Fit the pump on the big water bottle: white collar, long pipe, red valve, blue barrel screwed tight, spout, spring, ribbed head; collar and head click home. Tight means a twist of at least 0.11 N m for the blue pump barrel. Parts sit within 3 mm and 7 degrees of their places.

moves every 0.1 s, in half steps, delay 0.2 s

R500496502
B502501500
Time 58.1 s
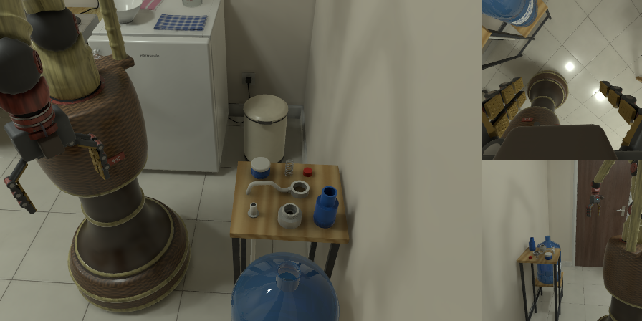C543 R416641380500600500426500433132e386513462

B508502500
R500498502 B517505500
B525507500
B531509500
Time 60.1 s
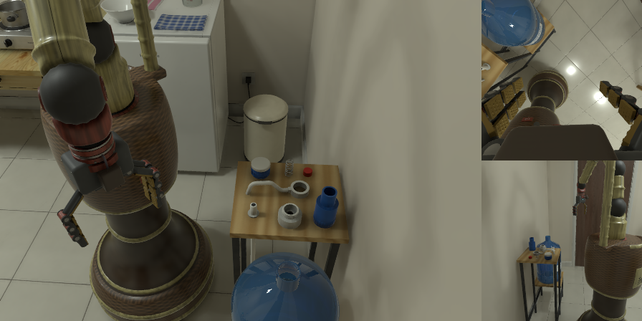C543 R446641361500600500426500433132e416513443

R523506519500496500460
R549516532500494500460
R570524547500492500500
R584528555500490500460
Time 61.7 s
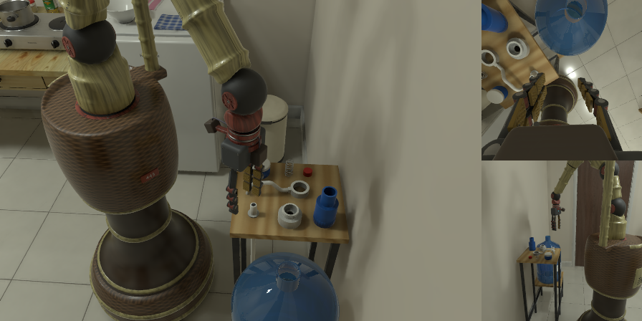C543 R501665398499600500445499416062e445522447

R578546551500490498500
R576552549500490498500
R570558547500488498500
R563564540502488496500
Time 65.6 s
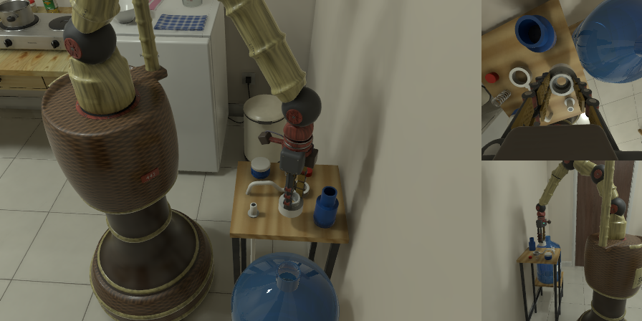C543 R532688418501600500460500409043e470538450

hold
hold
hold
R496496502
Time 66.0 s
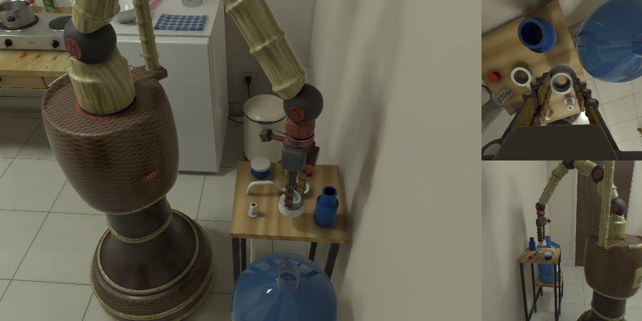C543 R533685418500600500460500409042e469538450

R496496502
hold
hold
R495480478
R492464450
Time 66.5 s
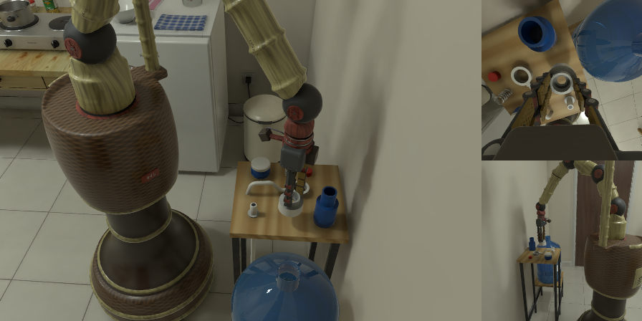C543 R532685418500600500459500409042e469538451

R489456422
R486462403
R486468393
R486472391
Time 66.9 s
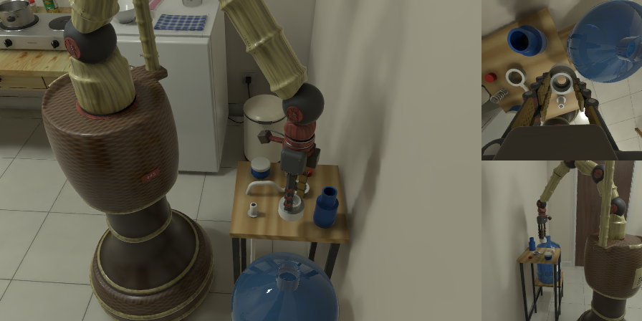C543 R532681411501600500460500409042e466536447

R486478393
R486484393
R486496401
R489508416
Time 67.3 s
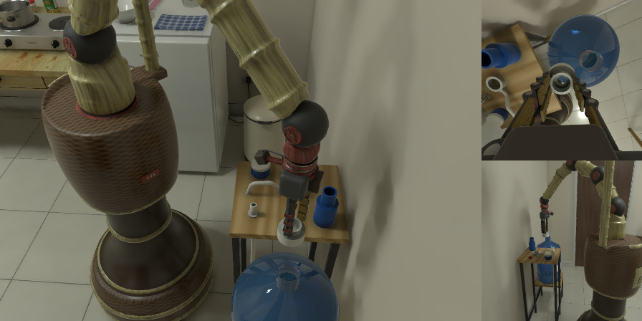C543 R529674385500600501460501409042e464539436

R492522450
R497528482
R498518500498500500500
hold
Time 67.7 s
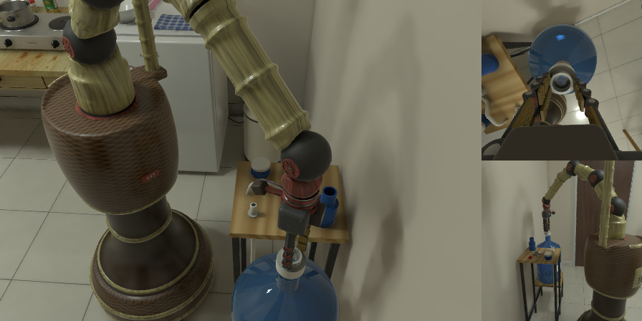C543 R528676368500600501460501409042e464546426

R496498502
hold
hold
hold
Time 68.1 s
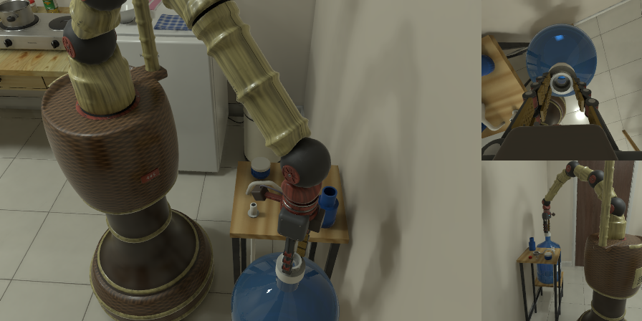C543 R527679367500600500460500409042e465548426

hold
R498496500
R498496500
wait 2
R496496502500500498500
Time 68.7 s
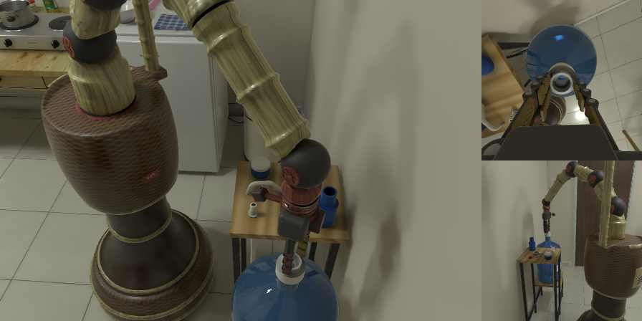C543 R528680367500600500460500409042e465548426

R494496504
R494500504500500498500
R496506502
R498514500
R498518500
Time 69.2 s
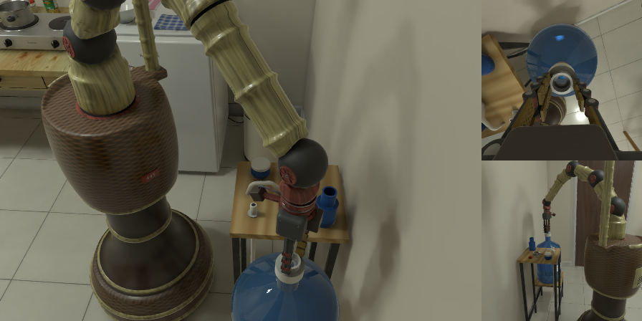C543 R527680368501600500460501409042e464547426

R498520500
R496520500
R494520502
R494520504
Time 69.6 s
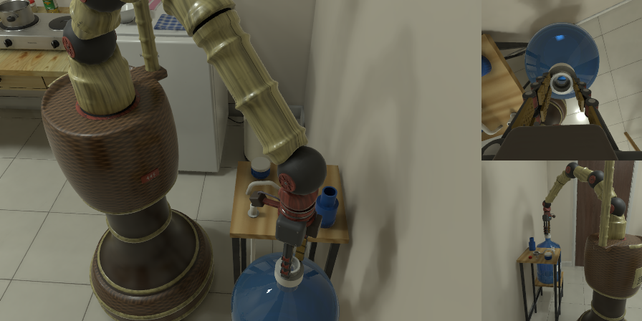C543 R527684368501600500460501409042e466550425

R492528506
R492536508502500502500
R492538508
hold
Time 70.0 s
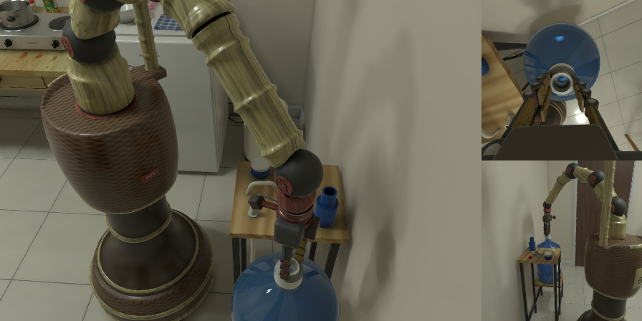C543 R527686368502600499460500409042e466551424

R492526506
R494512504
R496502502
R498494500500500500500
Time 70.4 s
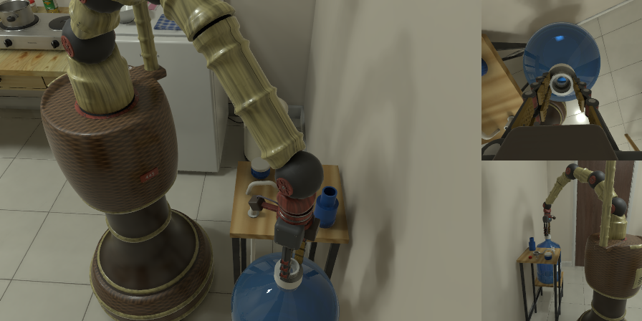C543 R527687368502600500460500409042e467552424

R498490500
R500486498
hold
hold
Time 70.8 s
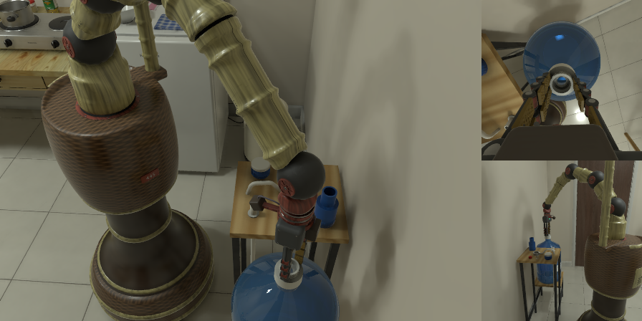C543 R527687368501600500460500409042e466551424

R498490500500500498510
R498496500500500498512
hold
hold
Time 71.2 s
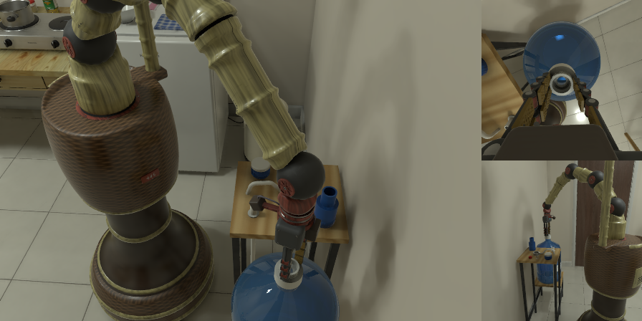C543 R527687368501600500460500409042e466551424

hold
hold
hold
R496494502500500500504
